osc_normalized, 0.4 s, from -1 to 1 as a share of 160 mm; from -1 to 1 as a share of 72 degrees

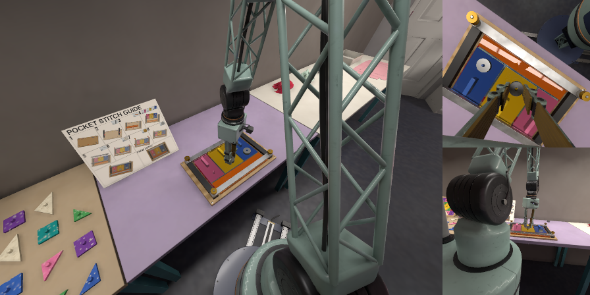R 546 29 71, 0 0 -100, -77 63 0, 38. Base. Head -13 48. Camera 57 192 705, 66 -15 -74, -23 -97 0

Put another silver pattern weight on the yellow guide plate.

[0.000, 0.000, -0.108, 0.000, 0.000, 0.000, 0.99, 0.000, 0.000, 0.000, 0.000, 0.000]
